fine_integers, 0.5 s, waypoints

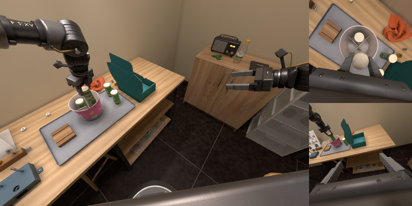R 479 -393 311, 59 67 -44, 72 -69 -8, 110. L 615 295 210, 14 29 -95, 90 -43 0, 43. Base. Camera 127 -11 617, 65 -8 -75, -13 -99 0
47912,-39298,31119,-21570,-8652,-12962,11000,61505,29512,21019,-24797,-15715,-4111,4312,0,0,0

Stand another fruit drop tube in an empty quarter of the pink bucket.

47958,-39201,31138,-21577,-8658,-12955,11000,61624,30132,11488,-24816,-15718,-4106,4091,0,0,-2
